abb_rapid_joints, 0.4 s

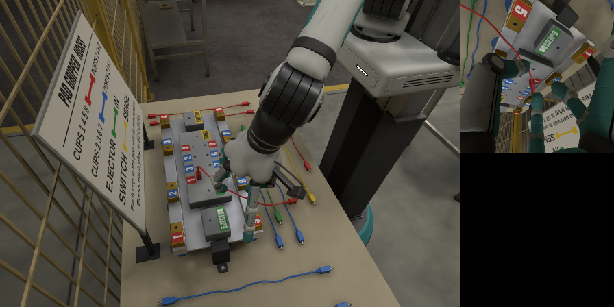R joints -43 44 80 -21 55 77, 581 382 208, 23 -19 -95, 89 -35 28, 42, tips 0 -29 147, 112 -37 130, 17 23 147, -17 23 147, -113 -37 129. Torso joints 806. Base. Camera 678 719 668, -16 -67 -73, -97 23 1
MoveAbsJ [-42.8,44.5,80.1,-21.1,55.1,77.3], vmax, fine, tool0;
g_MoveTo 41.6;
Set_thumb [0.0,-28.8,147.0];
Set_index [112.3,-36.8,129.5];
Set_middle [17.1,23.1,146.6];
Set_ring [-17.1,23.1,146.7];
Set_little [-113.1,-37.0,128.8];
Set_torso [806.2];
Set_base [0.0,0.0,0.0];

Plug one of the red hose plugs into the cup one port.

MoveAbsJ [-40.7,41.3,87.0,-6.6,55.6,56.7], vmax, fine, tool0;
Set_thumb [0.0,-28.9,147.0];
Set_index [112.6,-36.9,129.3];
Set_middle [17.2,23.2,146.6];
Set_ring [-17.2,23.1,146.7];
Set_little [-113.4,-37.1,128.6];
Set_base [-0.2,-0.1,0.0];
